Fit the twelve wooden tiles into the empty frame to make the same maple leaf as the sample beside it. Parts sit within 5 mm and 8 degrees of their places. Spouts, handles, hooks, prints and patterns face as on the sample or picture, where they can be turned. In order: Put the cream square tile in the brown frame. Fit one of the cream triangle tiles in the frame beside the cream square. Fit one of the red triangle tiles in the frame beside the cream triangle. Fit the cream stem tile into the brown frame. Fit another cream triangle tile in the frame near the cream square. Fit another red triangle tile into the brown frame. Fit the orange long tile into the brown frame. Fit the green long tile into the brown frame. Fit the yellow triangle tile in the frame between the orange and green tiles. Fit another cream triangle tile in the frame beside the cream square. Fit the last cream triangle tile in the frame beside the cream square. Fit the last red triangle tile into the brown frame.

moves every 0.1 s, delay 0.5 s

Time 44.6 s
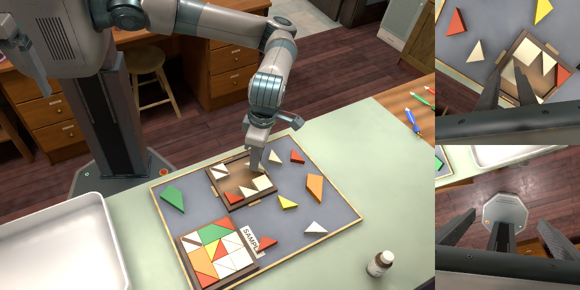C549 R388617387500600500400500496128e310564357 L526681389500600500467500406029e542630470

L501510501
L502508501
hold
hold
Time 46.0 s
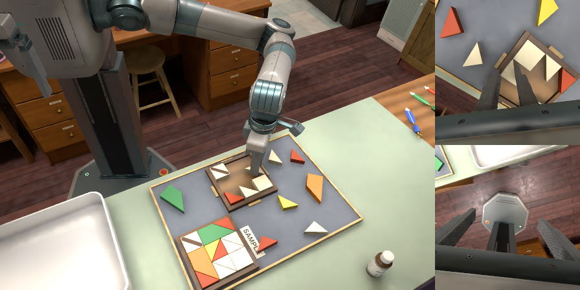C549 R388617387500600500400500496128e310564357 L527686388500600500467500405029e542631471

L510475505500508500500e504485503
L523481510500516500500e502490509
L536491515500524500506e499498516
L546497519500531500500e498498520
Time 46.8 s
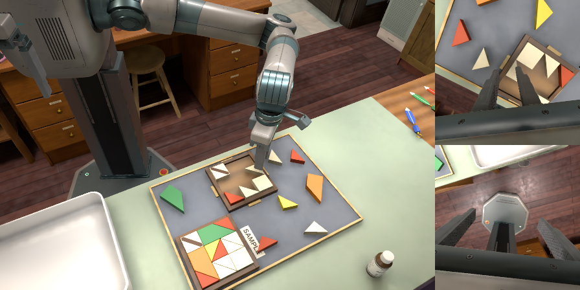C549 R388617387500600500400500496128e310564357 L532680390500600500457500410035e543629472

L524507510500517499500
L512515505
L505520503
L500519502
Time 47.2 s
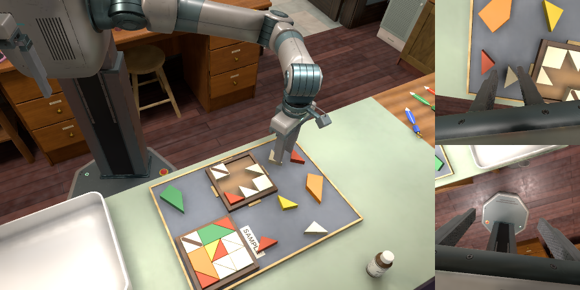C549 R388617387500600500400500496128e310564357 L549680396499600500426499433040e541629479

L499513501
hold
hold
hold
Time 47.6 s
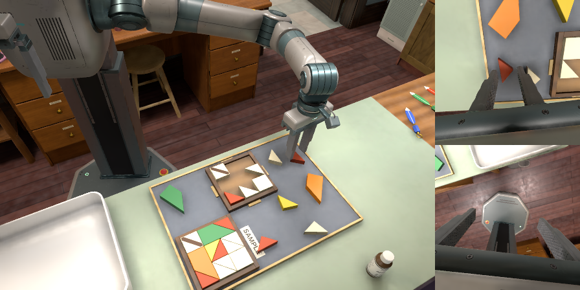C549 R388617387500600500400500496128e310564357 L557682399499600500415499448040e541630482

L499499501
hold
L499499501500500500484
hold
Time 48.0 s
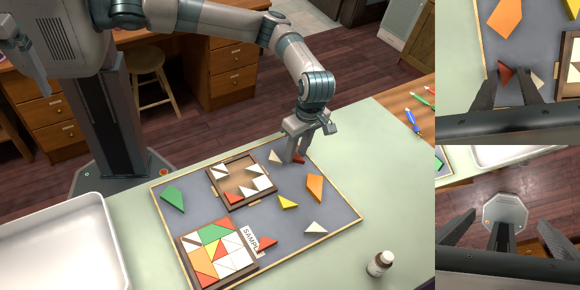C549 R388617387500600500400500496128e310564357 L557688400500600500414500448040e540631482

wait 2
L498496501500502499493
L495486501500509499500
L490474501500519500504
L482468500500534500500
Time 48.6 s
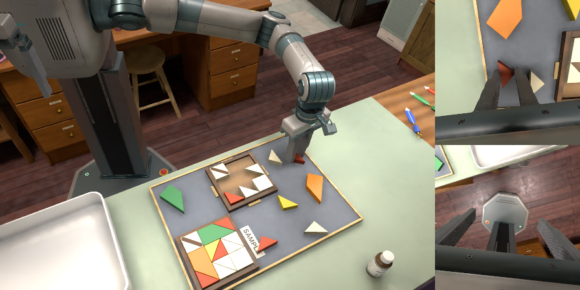C549 R388617387500600500400500496128e310564357 L557688400500600500414500448029e540631482

L475471500500547500500e504487498
L470481500500556500500
L468490500500560500500
L468496500500561501500
L468498499500562500500
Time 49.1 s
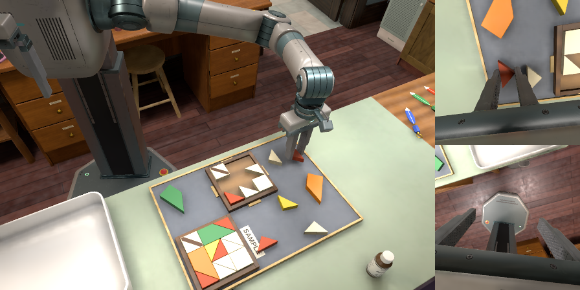C549 R388617387500600500400500496128e310564357 L556685399500600500410500456028e540631482

L468498499500562500500
L468499500500561500500e502492497
L468499500500561501500e503490497
L468500500500561501500e503489496
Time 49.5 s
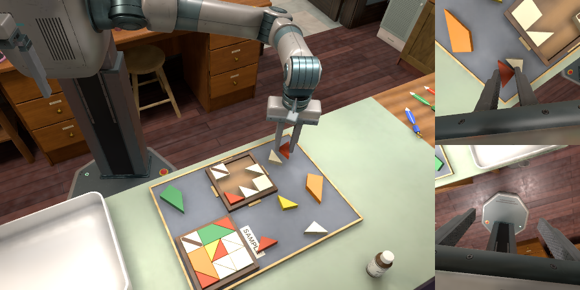C549 R388617387500600500400500496128e310564357 L546678399501600500403501523028e541628482

L469502500500561501500
L470505500500559500500
L475508500500549500500
L481509500500536500500
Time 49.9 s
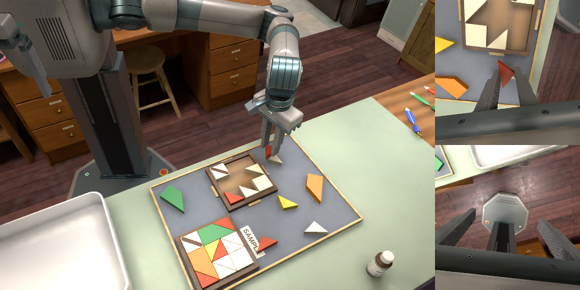C549 R388617387500600500400500496128e310564357 L535677398501600500441500581028e542627482

L488507500500521501500
hold
hold
hold
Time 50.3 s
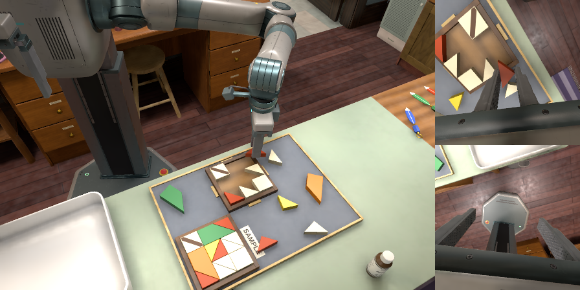C549 R388617387500600500400500496128e310564357 L525679398500600500508500600028e543623481

hold
L500501501
L500504501
L500509501
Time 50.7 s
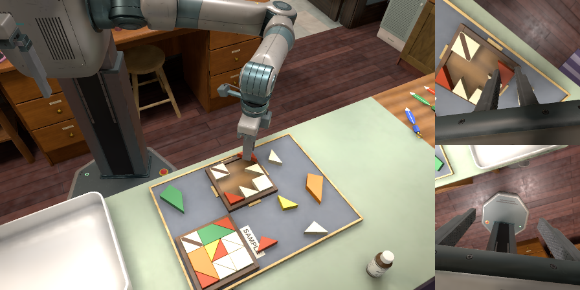C549 R388617387500600500400500496128e310564357 L522681398500600501532499595028e543622479

L499511501
L499511502
L499508503
hold
hold
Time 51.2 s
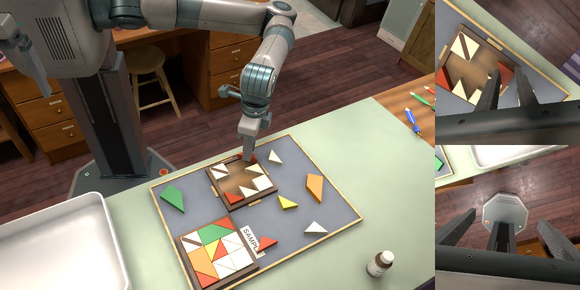C549 R388617387500600500400500496128e310564357 L522682398500600500532500595028e543623480

hold
hold
L499499501500500500510
L499499501500500500505
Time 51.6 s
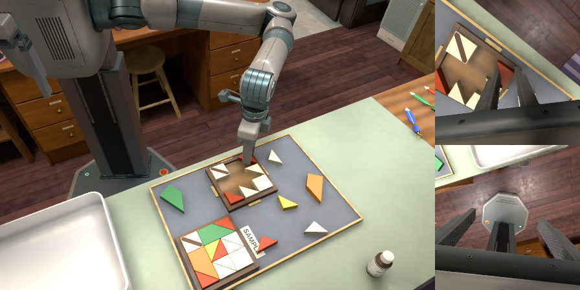C549 R388617387500600500400500496128e310564357 L522686398500600500532500595028e543623480

hold
hold
L500491500499499499500
L501479500499497499500
L509474496500489500500
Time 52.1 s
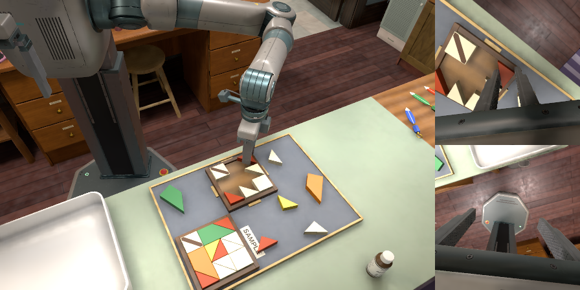C549 R388617387500600500400500496128e310564357 L522686398500600500532500595030e542624481

L521479490500477500500e504489491
L534488483500464500519
L543495479500455500500
L548497477500450500500
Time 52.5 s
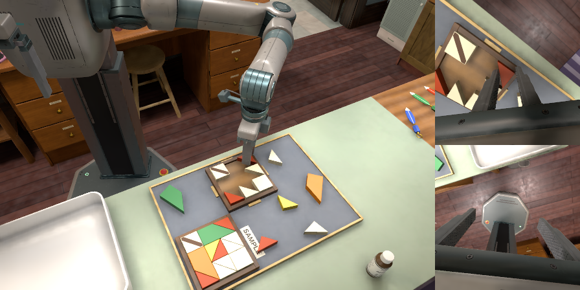C549 R388617387500600500400500496128e310564357 L522686398500600500532500595033e542624481

L550498476500449499500
L550498477500448499500
L550498476500448499500
L550498476500448499500
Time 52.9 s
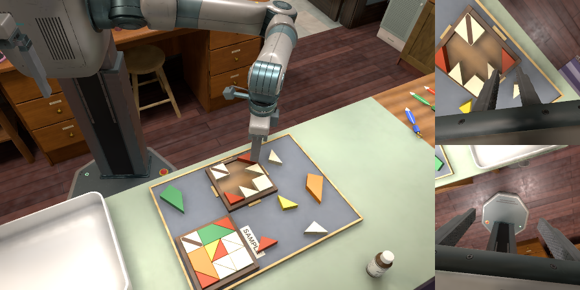C549 R388617387500600500400500496128e310564357 L528679395500600500511500599039e543621478

L550498476500448499500
L545500479500454499500
L535504484499463498500
L523511490499476498500
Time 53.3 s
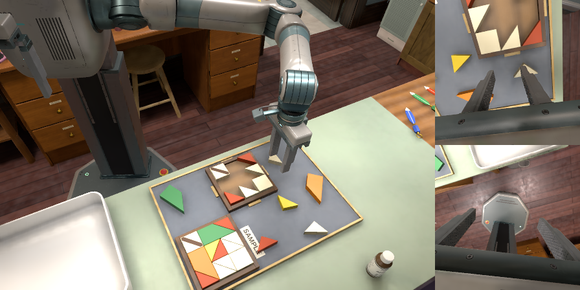C549 R388617387500600500400500496128e310564357 L542679388499600501461499592052e545617472

L511518496499487499500
L504521499
L500519501
L499513501
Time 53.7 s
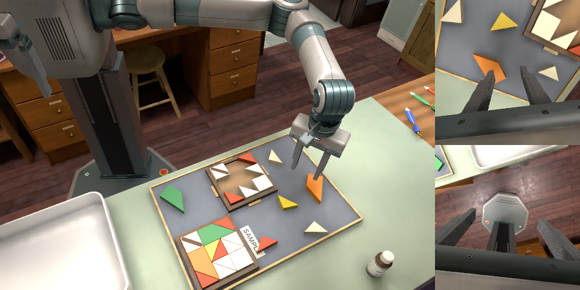C549 R388617387500600500400500496128e310564357 L561679379499600501412499547052e546608463

hold
hold
hold
hold
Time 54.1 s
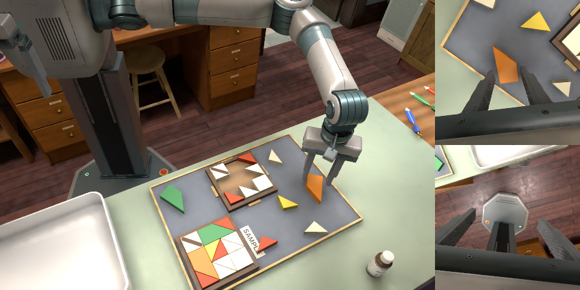C549 R388617387500600500400500496128e310564357 L567685376500600500404500527052e547603458

hold
hold
L498498501
hold
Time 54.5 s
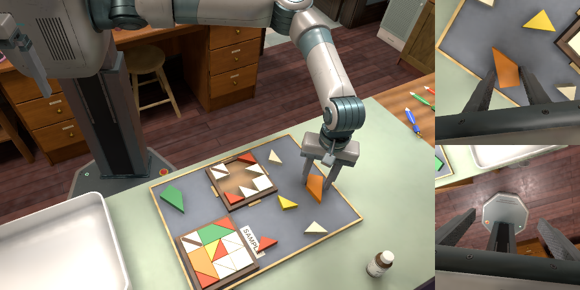C549 R388617387500600500400500496128e310564357 L567688376500600500404500527052e547603458

hold
hold
L499499501500500500484
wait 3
L497496502
L488485501500497500493
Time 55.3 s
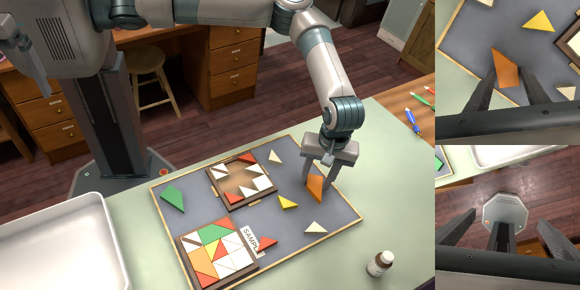C549 R388617387500600500400500496128e310564357 L567688376500600500404500527052e547603458

L476473501500492500500
L457466500500485500504
L440467499500480500500
L429477499501476500500
L425488498501475500500
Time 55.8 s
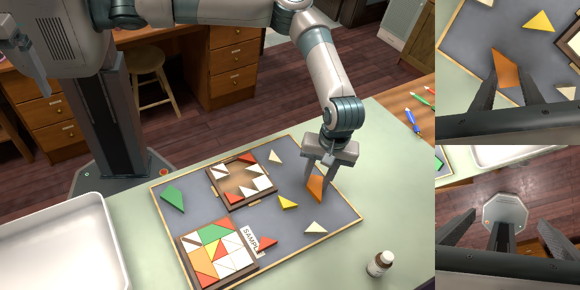C549 R388617387500600500400500496128e310564357 L567688376500600500404500527042e547603457

L424496498501474501500
L424500498500474501500
Re501502499 L424504499500474502500e499477476
L427508499500475501500
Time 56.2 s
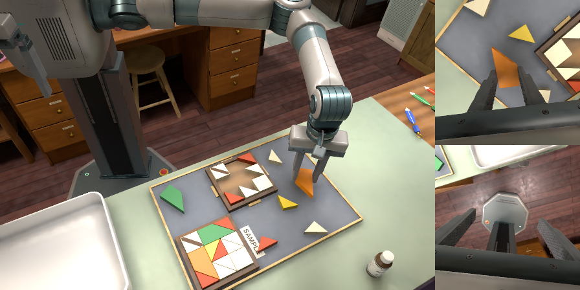C549 R388617387500600500400500496128e310564357 L555679376500600499401500513042e547606461

L438512500500479502500
L452513500500484502500
L471509501
L486504501500496501500
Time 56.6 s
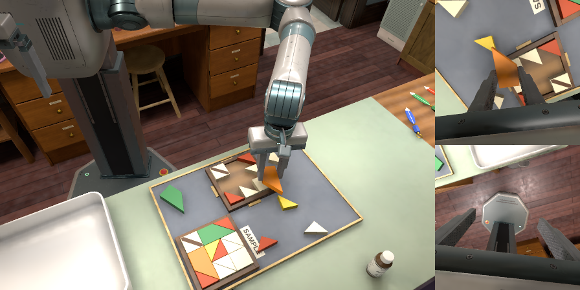C549 R388617387500600500400500496128e310564357 L531676374502600500401502483042e547602458

hold
hold
hold
hold
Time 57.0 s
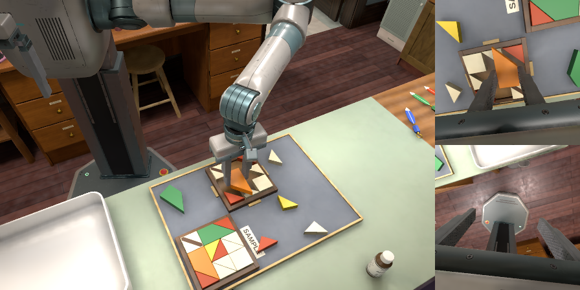C549 R388617387500600500400500496128e310564357 L512679374501600500408501461042e546595449

L499501500
L499504500
L499509501
L499512501e499494494
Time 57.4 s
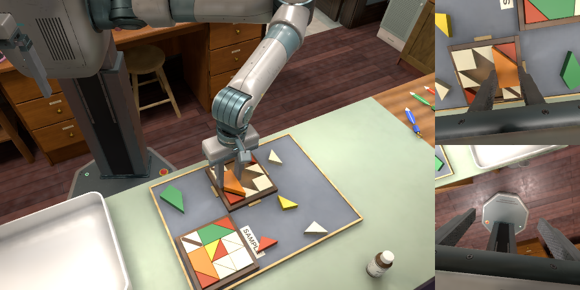C549 R388617387500600500400500496128e310564357 L507681374500600500410500456042e545593447

L498511501e499494494
L497507500499500500500e498494493
hold
L498501501
hold
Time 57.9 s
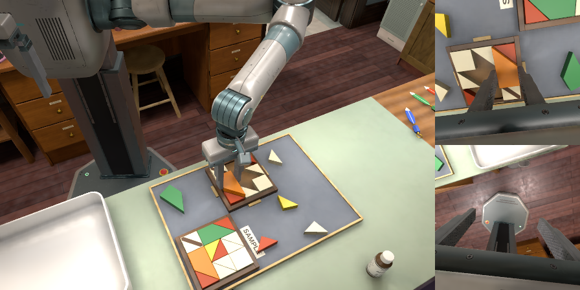C549 R388617387500600500400500496128e310564357 L507683373500600501410500456042e545593446

hold
hold
L499499501500500500510
L499499501500500500505
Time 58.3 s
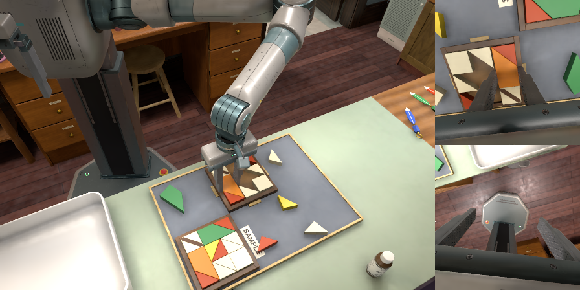C549 R388617387500600500400500496128e310564357 L506686373500600500410500456042e545592444

hold
hold
L499491501
L499479501
L493474500500498500500
